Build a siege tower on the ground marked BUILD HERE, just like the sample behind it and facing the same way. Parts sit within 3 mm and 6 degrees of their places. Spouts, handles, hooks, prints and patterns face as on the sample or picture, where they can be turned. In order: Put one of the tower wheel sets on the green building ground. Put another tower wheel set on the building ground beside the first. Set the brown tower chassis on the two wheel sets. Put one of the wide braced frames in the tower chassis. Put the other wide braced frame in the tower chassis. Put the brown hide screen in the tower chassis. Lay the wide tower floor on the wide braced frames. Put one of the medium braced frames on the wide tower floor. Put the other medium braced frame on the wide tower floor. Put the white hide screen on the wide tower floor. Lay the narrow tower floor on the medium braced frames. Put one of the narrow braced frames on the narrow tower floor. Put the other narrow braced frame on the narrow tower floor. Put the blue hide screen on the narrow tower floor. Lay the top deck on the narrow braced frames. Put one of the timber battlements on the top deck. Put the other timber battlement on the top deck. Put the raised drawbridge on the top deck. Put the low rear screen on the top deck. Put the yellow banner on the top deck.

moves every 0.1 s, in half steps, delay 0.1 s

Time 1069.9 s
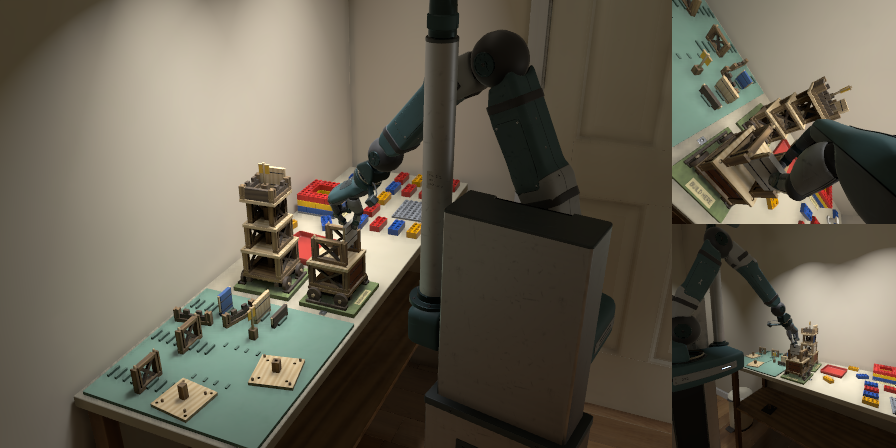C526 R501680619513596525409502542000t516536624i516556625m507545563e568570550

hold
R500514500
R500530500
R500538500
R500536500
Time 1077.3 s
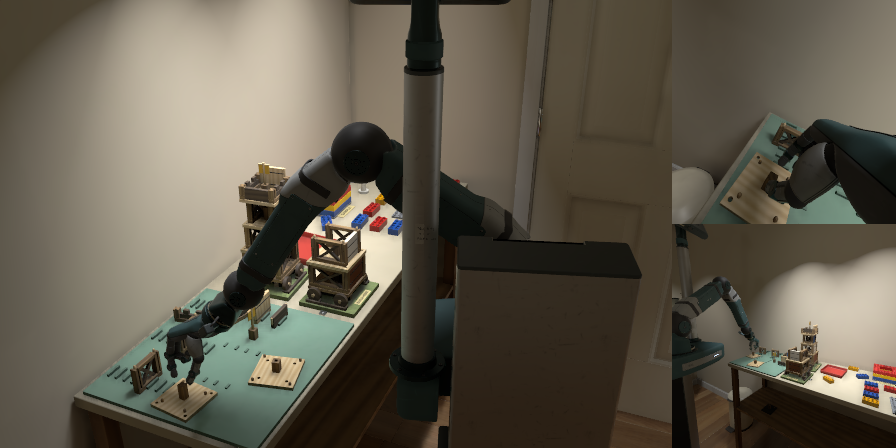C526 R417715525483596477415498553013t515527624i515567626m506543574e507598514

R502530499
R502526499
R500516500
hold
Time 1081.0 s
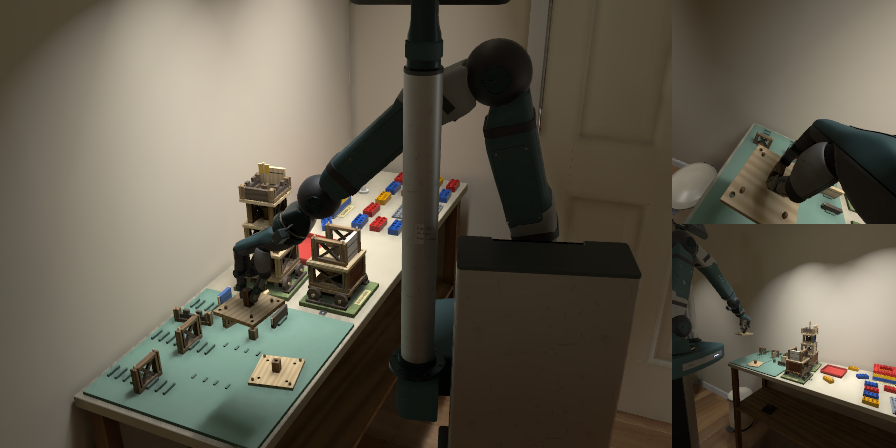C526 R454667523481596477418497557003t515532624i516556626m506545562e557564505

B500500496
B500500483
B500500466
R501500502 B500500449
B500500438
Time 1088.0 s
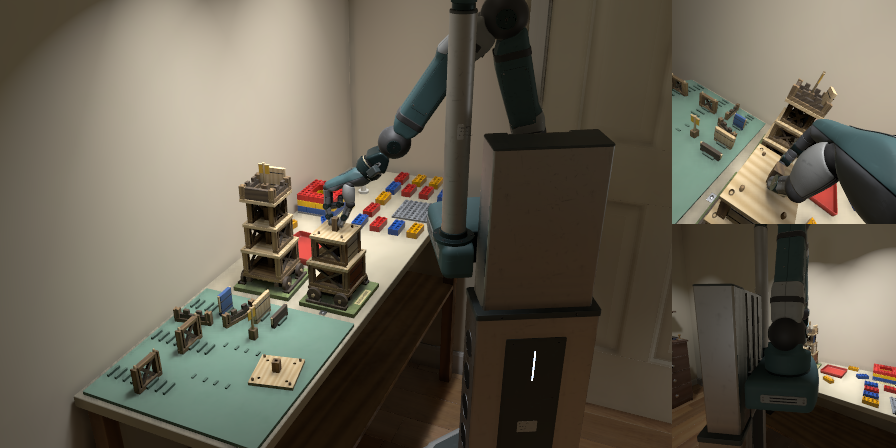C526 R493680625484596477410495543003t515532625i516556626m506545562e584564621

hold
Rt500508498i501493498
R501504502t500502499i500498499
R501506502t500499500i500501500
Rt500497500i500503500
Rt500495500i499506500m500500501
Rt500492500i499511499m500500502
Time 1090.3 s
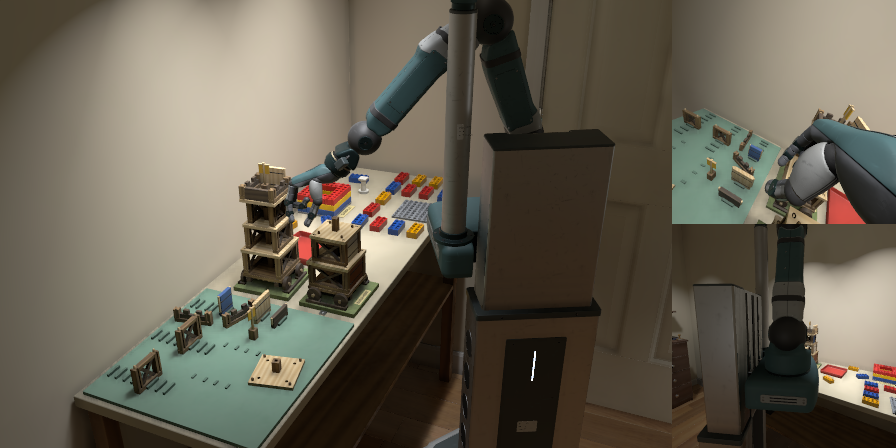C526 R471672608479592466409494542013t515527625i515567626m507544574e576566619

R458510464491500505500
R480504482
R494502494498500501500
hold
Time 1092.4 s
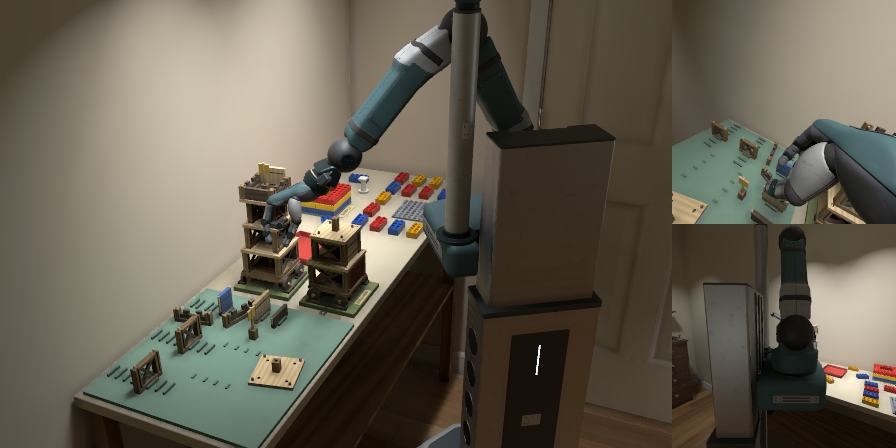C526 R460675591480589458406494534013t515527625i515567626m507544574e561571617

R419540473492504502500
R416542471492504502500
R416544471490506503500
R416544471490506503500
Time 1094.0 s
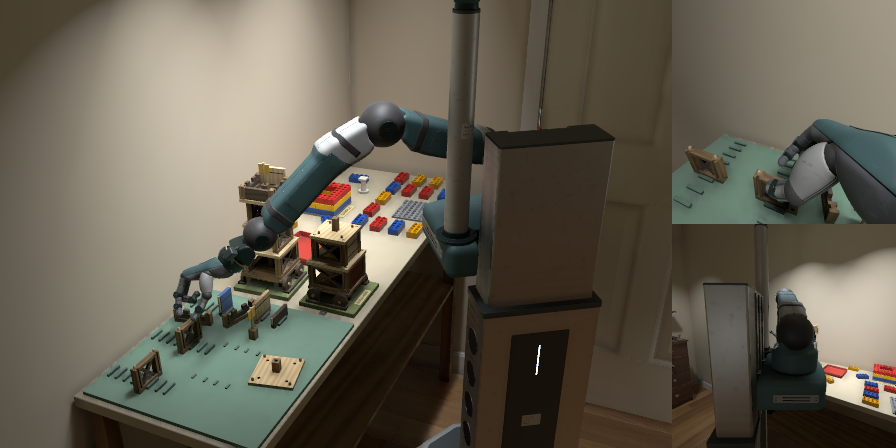C526 R411709573472579445410498544013t515527625i515567626m507544574e520615607

R500500500
R500510500
R501522502
R501526502
R502524499
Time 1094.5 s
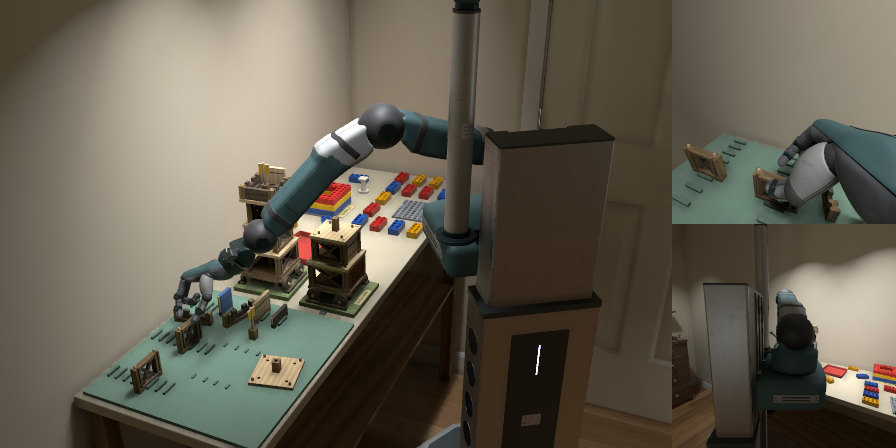C526 R411711573472579445410498544013t515527625i515567626m507544574e520617607

R502514499
hold
hold
hold
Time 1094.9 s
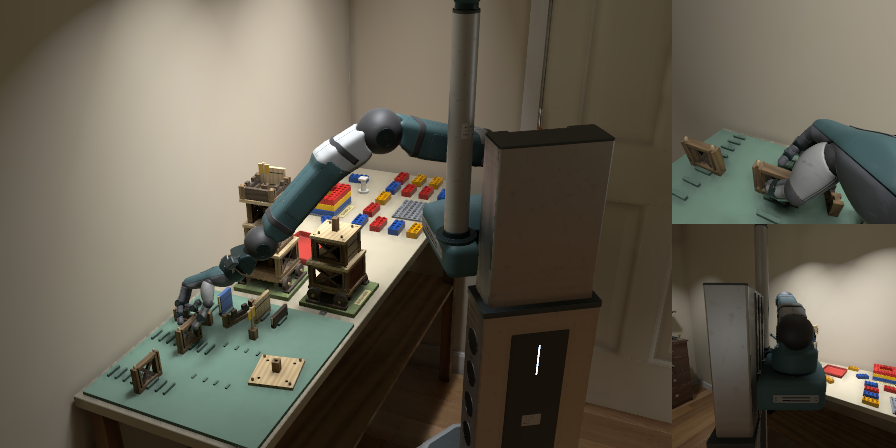C526 R411714573472579445410498544013t515527625i515567626m507544574e519619606

Rt500505500i500494500
R500500500
Rt499505500i500493500
Rt500505500i501493500
Rt500505500i501493500
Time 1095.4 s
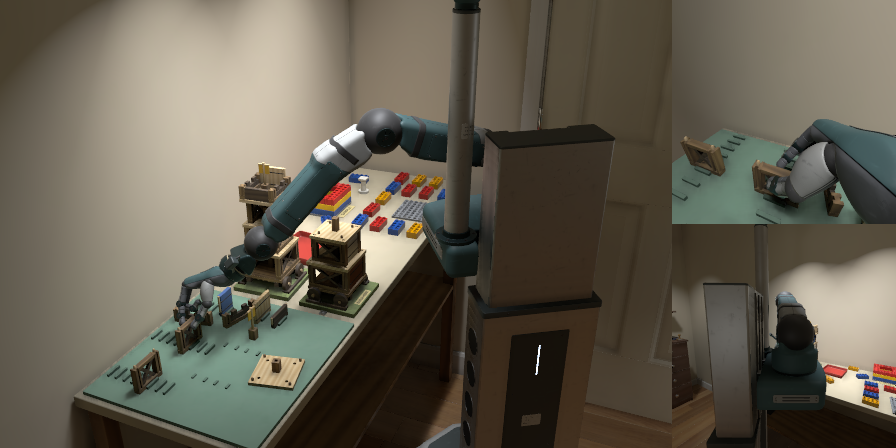C526 R411715573472579445410498544005t515532625i515561626m507544574e519619606

Rt500505500i501493500
Rt500503499i501495498
Rt500507497i501491496m500500498
Rt501510496i502490495m500500497
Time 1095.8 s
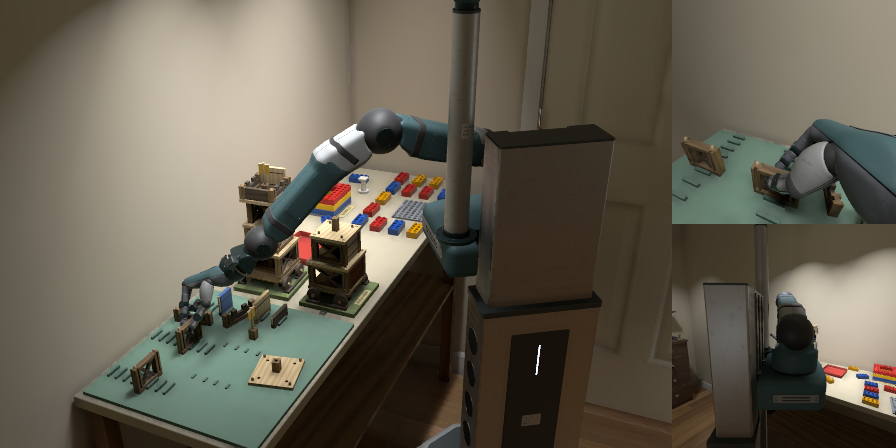C526 R411714573472579445410498544002t515534625i516557627m507544574e519619606

Ri501491497m500500497
R501490502t501511497i501490497m500500497
R501474502m500500497
R509458507m500500497
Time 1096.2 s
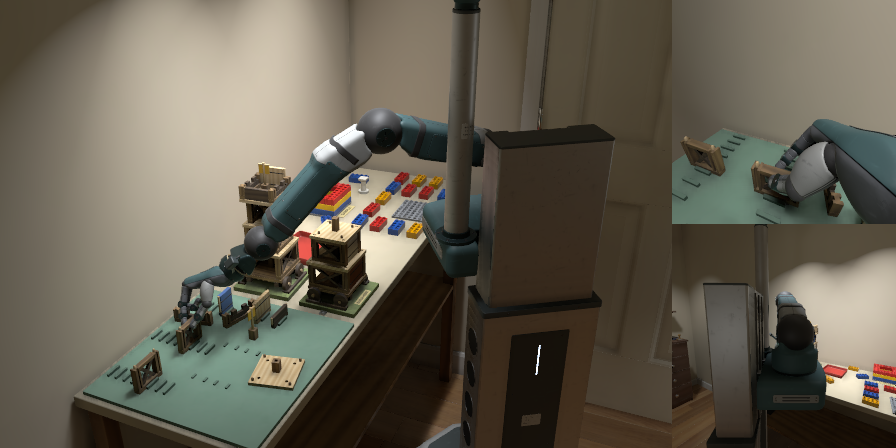C526 R411714573472579445410498544001t515534624i516557626m507544570e519619606

R520444514500502500500
R536440530500504500500m500500497
R558440547500506500500
R571444558500506500500
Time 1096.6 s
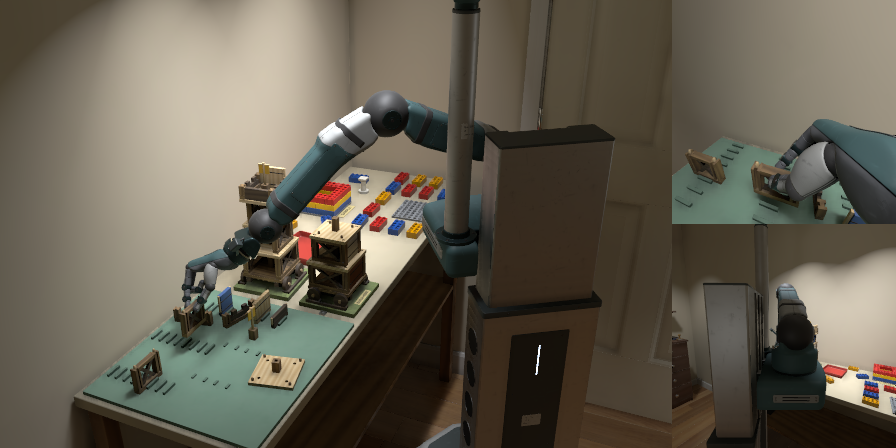C526 R415704576471579446411498545001t515534624i516556626m507544567e523608608

R575444560500508500500t502510497m500500497
R566454554501508497500
R549466541
R530480524502502499500m500501499
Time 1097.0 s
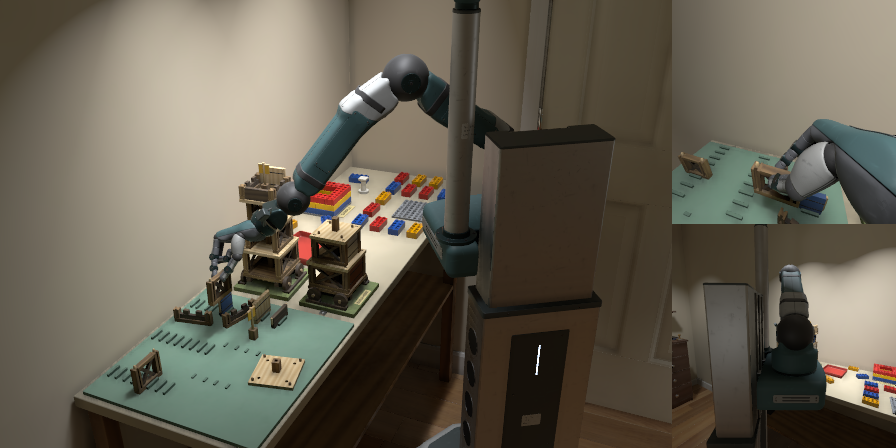C526 R430692588468579447413498550001t515534624i516556626m507544564e534591614

R512490509500502500500
hold
hold
hold
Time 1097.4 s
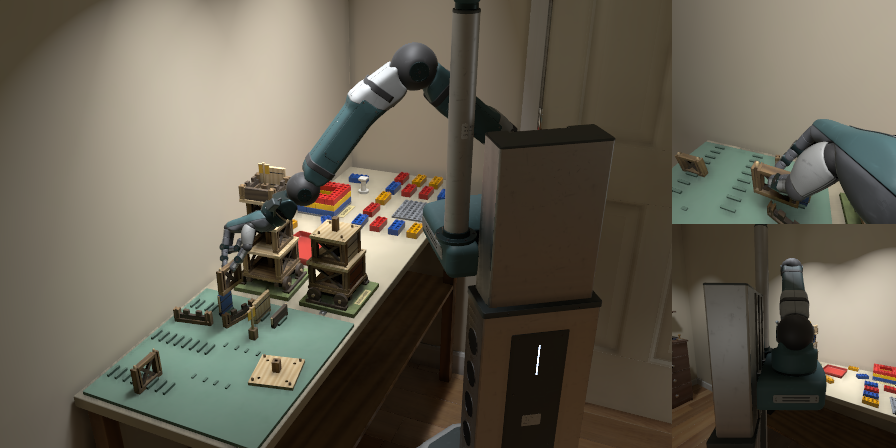C526 R433689592467579448414498551001t515534624i516556626m507545563e537588616

hold
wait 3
B499500499
B494500495
B488500489
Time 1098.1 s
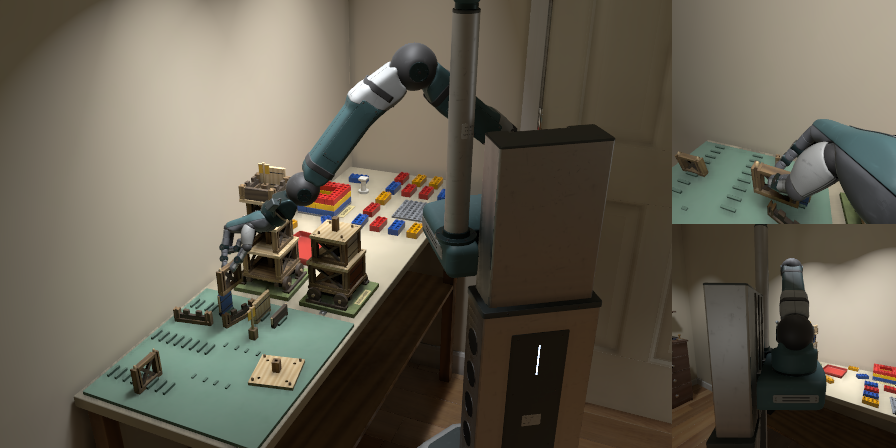C526 R433690592467579448414498551001t515534624i516556626m507545563e537588615

B481500483
B475501477
B469501470
B463501466
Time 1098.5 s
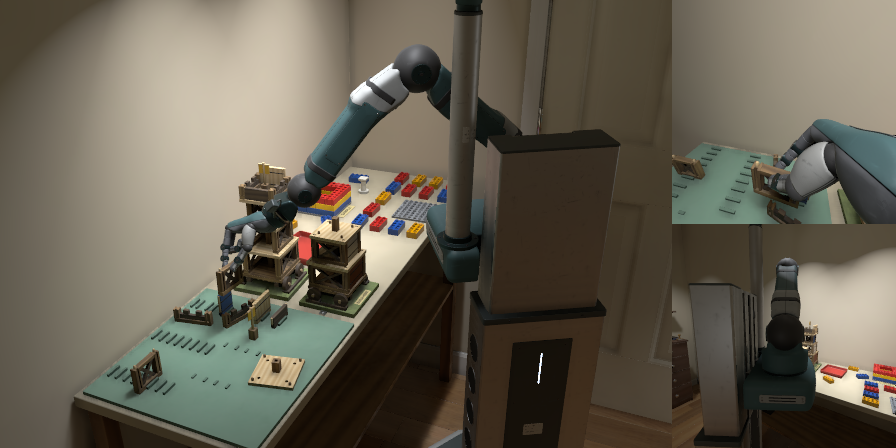C526 R434690592465579450417498556001t515534624i516556626m507545563e539588611

B457502463
R500500500 B452502457
B447502453
B443503450
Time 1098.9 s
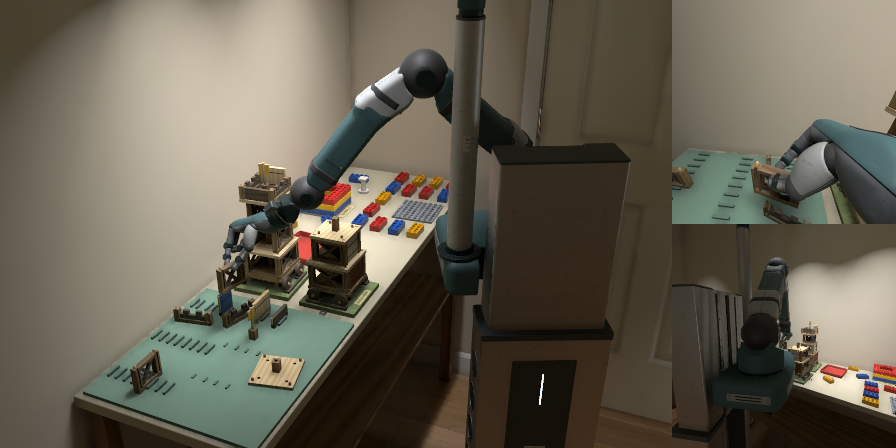C526 R434690593459579454424498565001t515534624i516556626m507545563e541588600

B439503446
B435504444
B432504441
B429504438
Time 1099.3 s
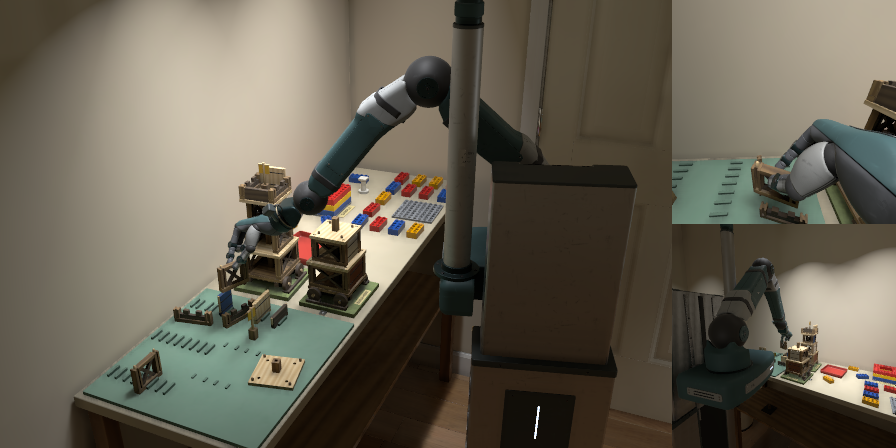C526 R436690594452579462436498577001t515534624i516556626m507545563e542588584

B428504438
R501500502 B426505435
B425505434
B425505435
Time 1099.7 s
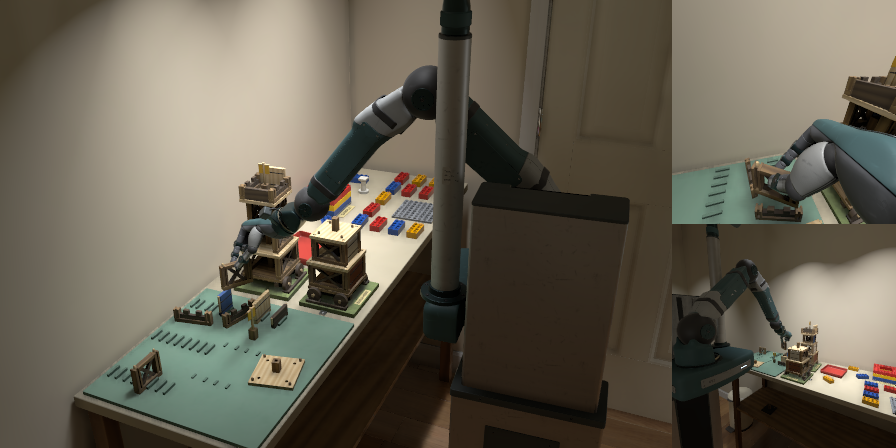C526 R437690595445579472452498588001t515534624i516556626m507545563e539588565

B426505436
B426505435
B428505438
B429505439
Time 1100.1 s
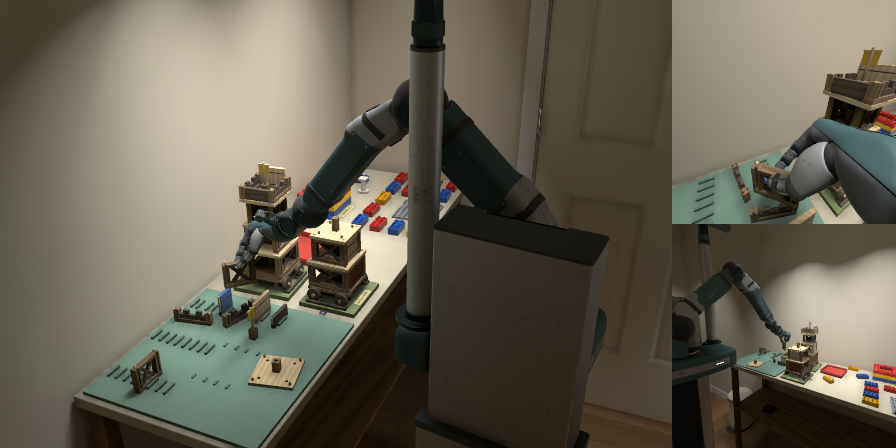C526 R439690595441579483470498595001t515534624i516556626m507545563e533588546

B432504441
B435504445
B438504447
B442503450
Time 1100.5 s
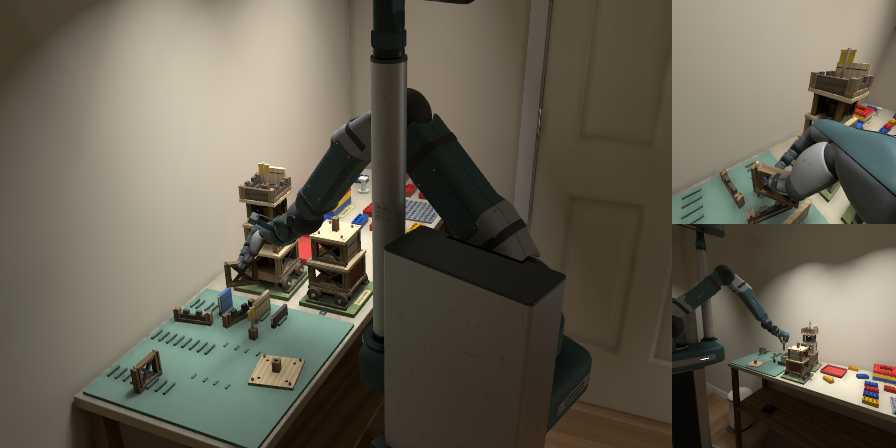C526 R440690595439579493487498599001t515534624i516556626m507545563e524588530

B447503455
B452503459
R501500502 B457502463
B463502469
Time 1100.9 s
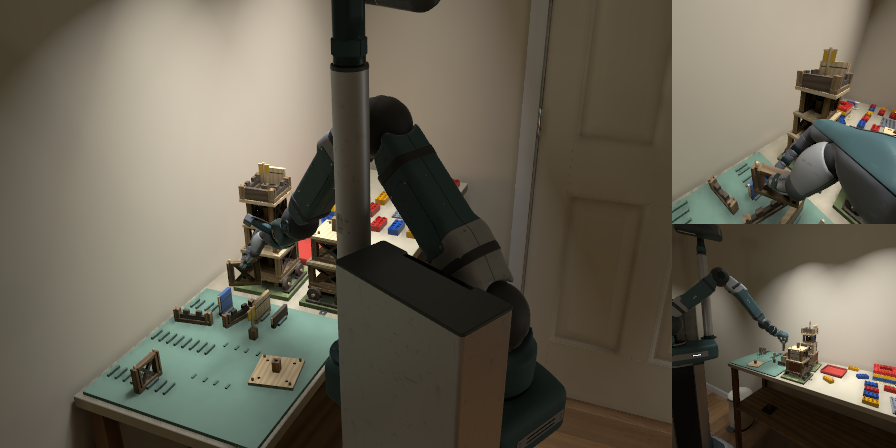C526 R442690595439579502501498600001t515534624i516556626m507545563e516588518

R499500498 B468502474
B474501480
B480501488
R499498498 B487501492
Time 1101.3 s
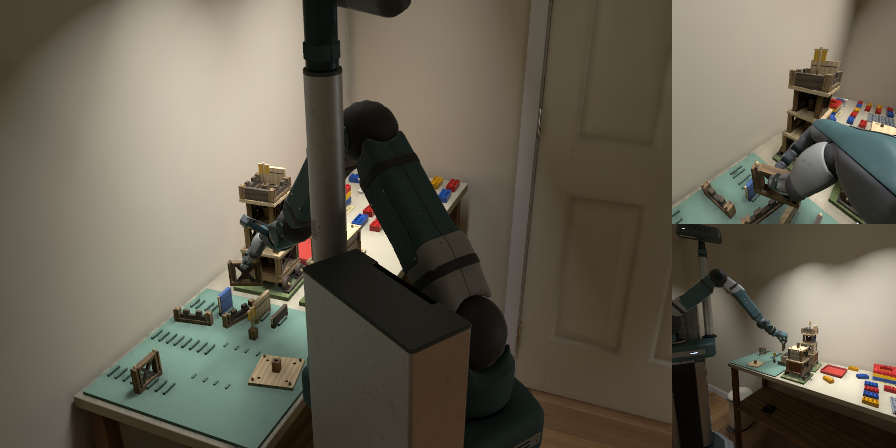C526 R442690594439579507508498600001t515534624i516556626m507545563e509588512

B494501495
hold
R501500502
hold
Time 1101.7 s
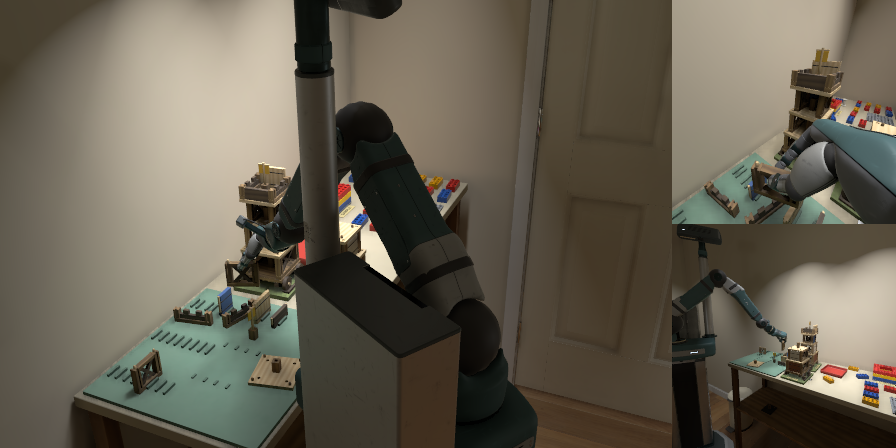C526 R441689594439579507509498600001t515534624i516556626m507545563e507587510

hold
hold
hold
hold
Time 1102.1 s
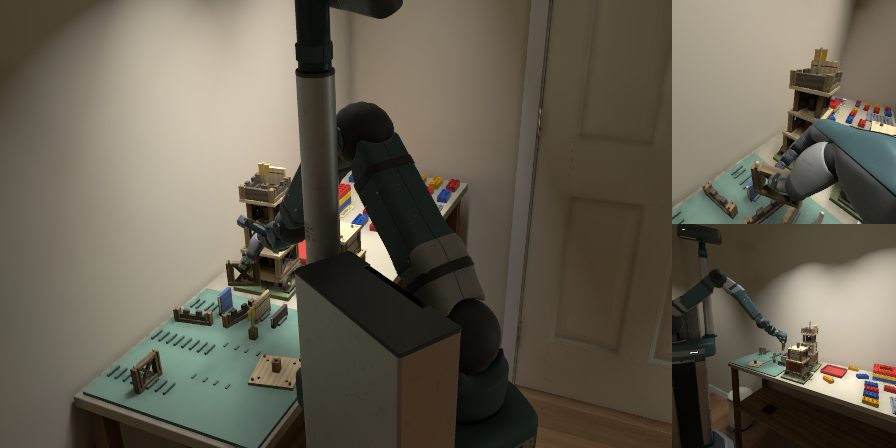C526 R441689594439579507510498600001t515534624i516556626m507545563e507588510

hold
R509482504500502500500 B500500500
R520462511500504500500
R532440519500506500500
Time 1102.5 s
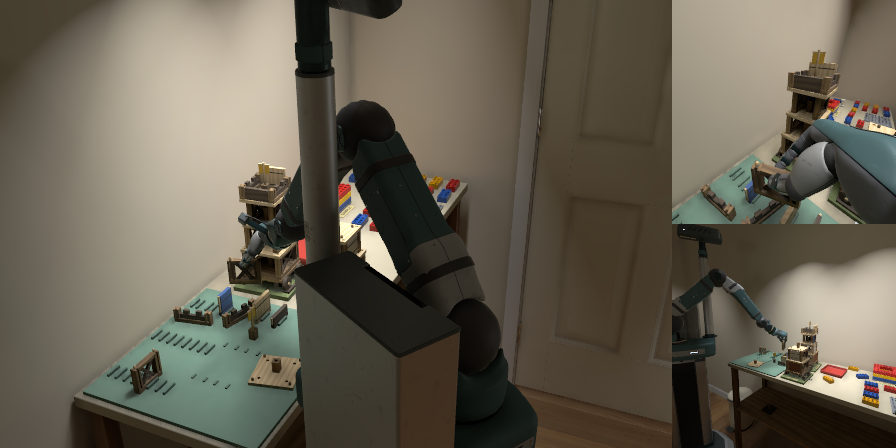C526 R443687595439579508511498599001t515534624i516556626m507545563e508587510

R540424525500508500500
R551422532500510500500
R561426536500512500500
R571438542500514500500
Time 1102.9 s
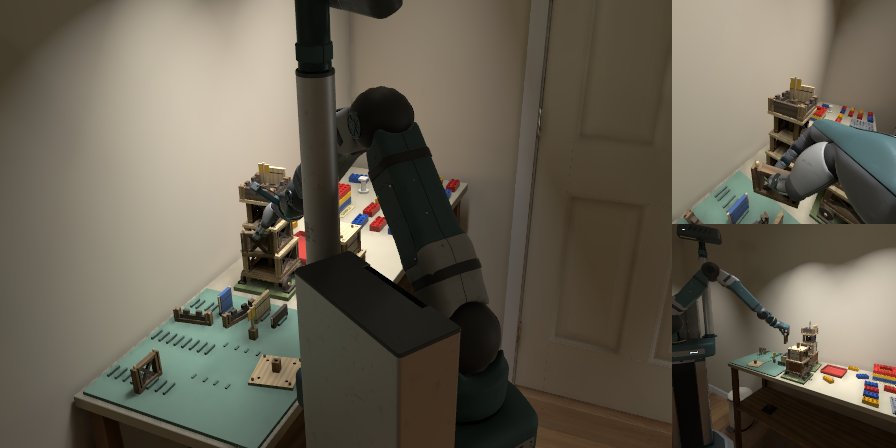C526 R452672601440579512517498599001t515534624i516556626m507545563e514581505

R578450550500516500500
R584468553499516498500
R587478553499518498500
R590484554500518500500
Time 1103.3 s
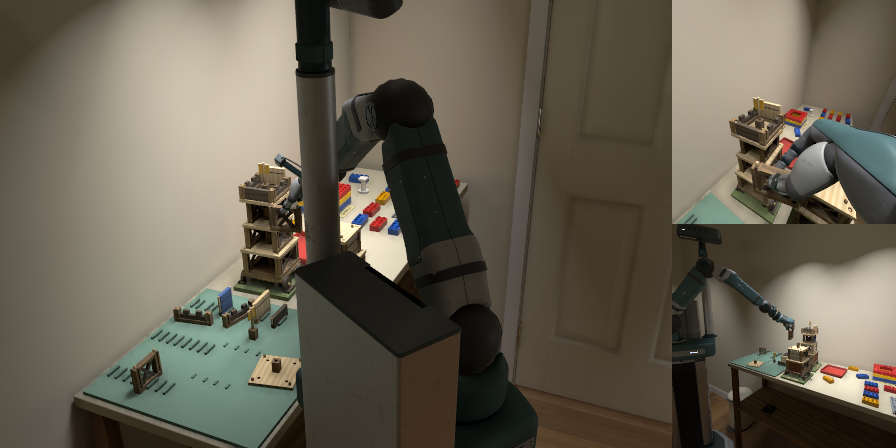C526 R468663611442579518528499596001t515534624i516556626m507545563e521577504

R590486554500518500500
R591488556500516500500
R588490555500516500500
R578506547500514500500
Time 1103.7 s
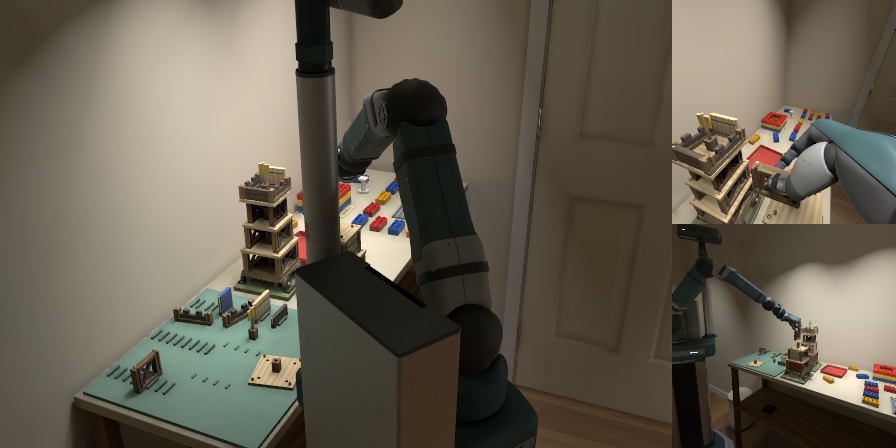C526 R486660623444579525540499592001t515534624i516556626m507545563e527578507

R563524537500512500500
R538536522
R517536509
R504524500
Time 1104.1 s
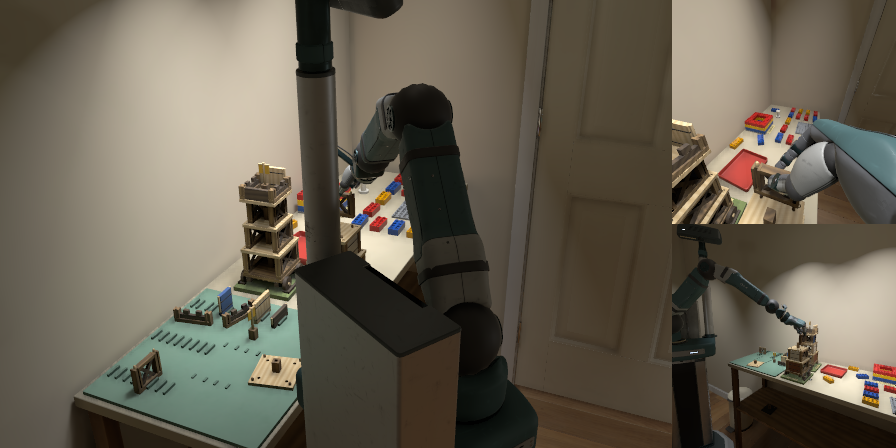C526 R497665630446579529546499589001t515534624i516556626m507545563e530582512

hold
hold
hold
R500504500
R501508502
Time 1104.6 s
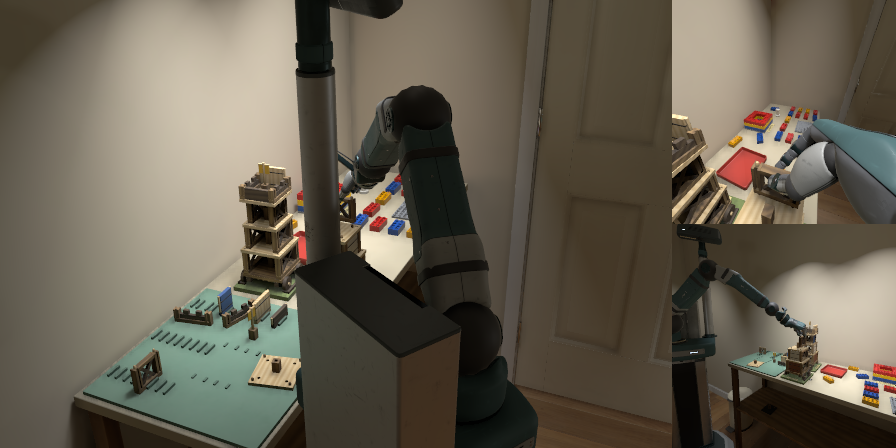C526 R497667630446579529546499589001t515534624i516556626m507545563e530583514

R501510502
R500508500
R499508498
R499510498
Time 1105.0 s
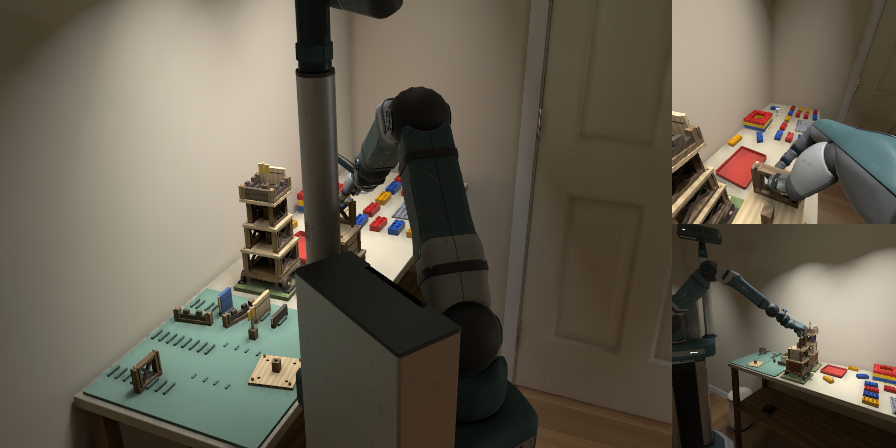C526 R497669630446579529546499589001t515534624i516556626m507545563e529584515

R500514500
R500514500
hold
hold
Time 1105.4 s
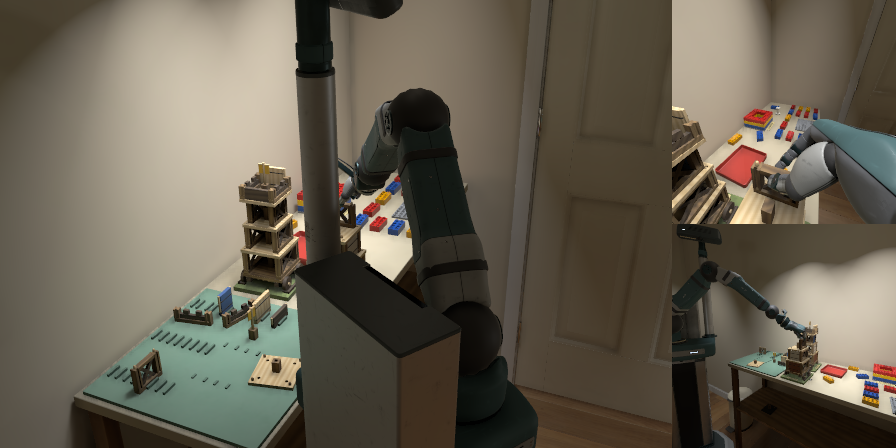C526 R497671630446579529546499589001t516534624i516556626m507545563e529584515

hold
hold
R500500500
hold
hold
hold
R500500500
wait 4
R500502500t500504499i501495499
R502504499t500499500i500501500
Rt500498500i500502500
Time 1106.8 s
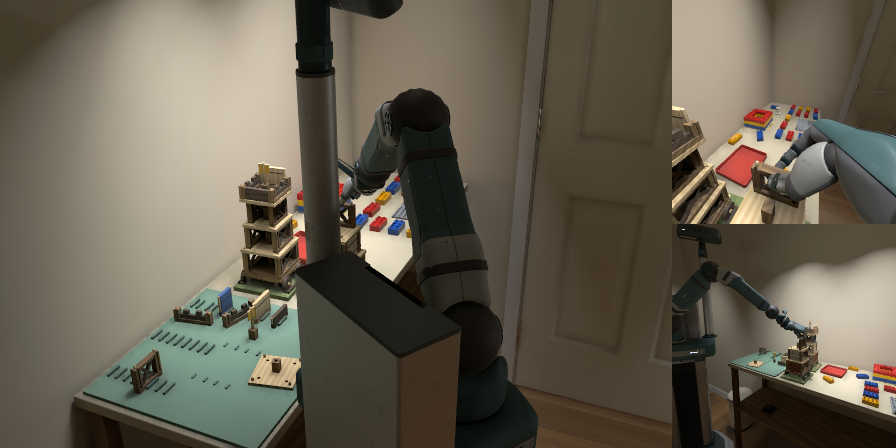C526 R497671630446579529546499589002t516534624i516557626m507545563e529584515

R500504500t500496500i499504500
Rt500491500i499510499m500499503
Rt500493500m500498504
Rt500497500i500505500m500499507
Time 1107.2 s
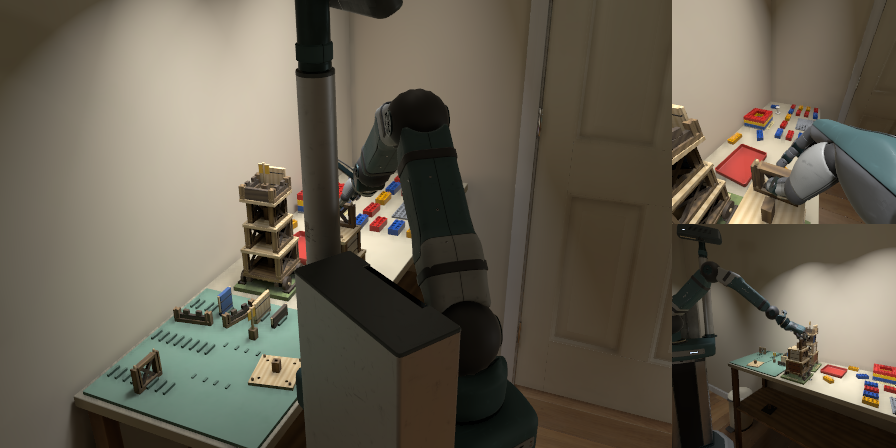C526 R497672630446579529546499589011t516528625i515564626m507544565e529585516

Ri500501500
hold
Rt500501500m499500502
R502488499m499500502
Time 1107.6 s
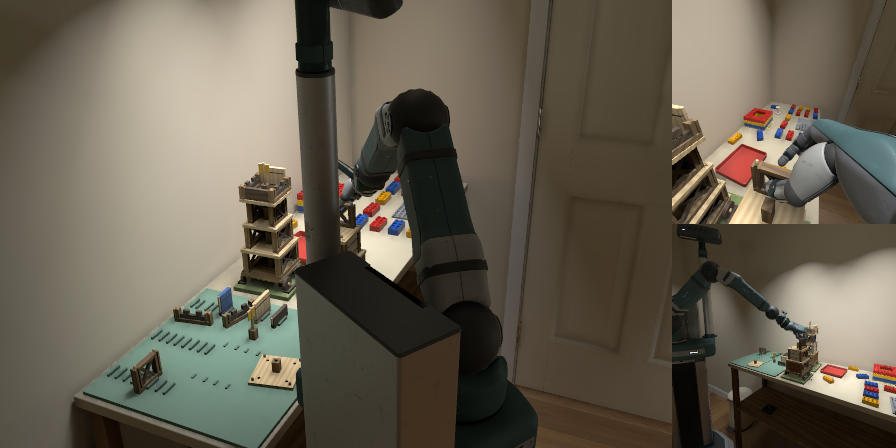C526 R497672630446579529546499589014t516526624i515567625m507544570e529585516

R500470500m500500502
R491458489m500500502
R478454474500496500500m500500502
R457468454500492500500m500500502
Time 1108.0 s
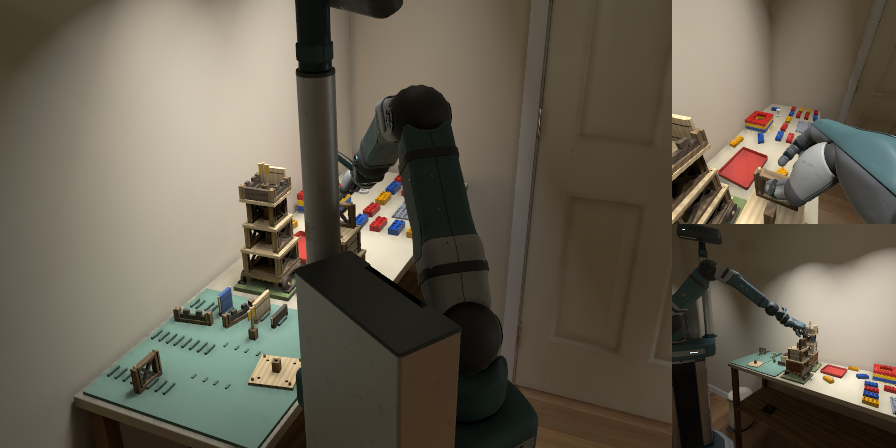C526 R496666629446579529546499589013t516527624i515567625m506543573e529583513

R437492432500488500500
R426508421500484500500
R424514417499482498500
R422514418499482498500
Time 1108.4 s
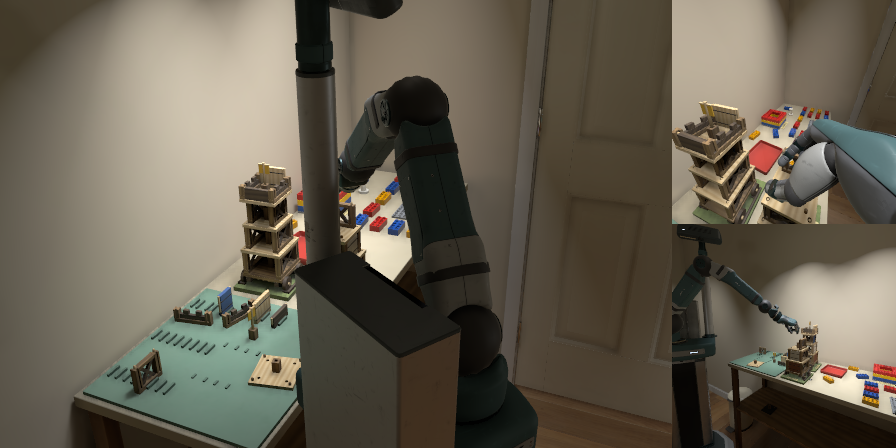C526 R483664614443579523537499593013t516527624i515567625m506543574e527577505

R422512418500482500500
R422510418500482500500
R422510418500480500500
R432510431500484500500
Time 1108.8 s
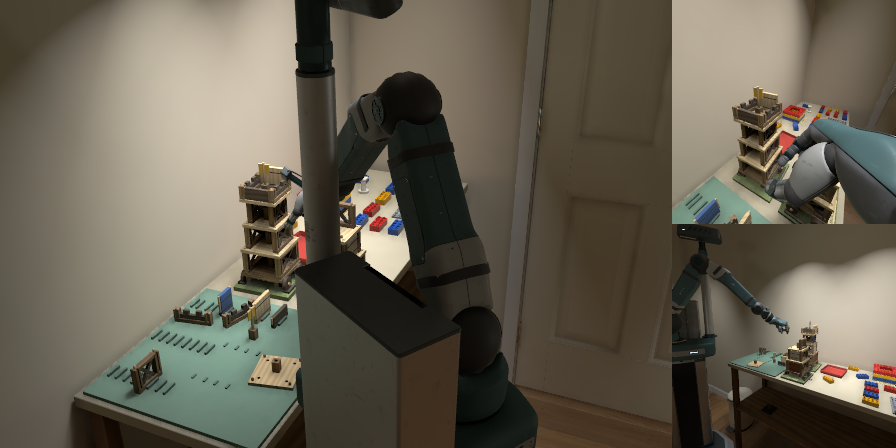C526 R467667597441579516524498597013t516527624i515567625m506543574e524573498

R449508449500488500500
R468504470498492501500
R485502486
R495500496
